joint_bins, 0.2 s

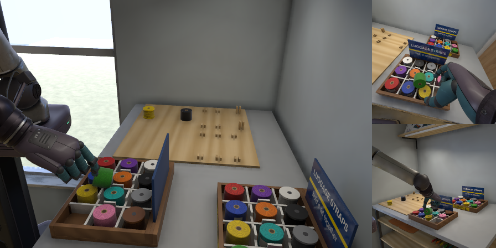R joints 91 29 29 97 37 57 -65, 354 -347 115, 10 41 -91, 98 -22 0, 40, tips 15 9 125, 15 84 125, 7 43 75, -10 40 66, -21 39 60. Torso joints 598. Base. Camera 576 -857 455, 1 91 -41, 100 0 2

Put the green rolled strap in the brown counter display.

134 122 128 142 146 115 135 105 128 128 128 128 128 128 128 128 128 128 128 128 128 128 128 128 128 128 128
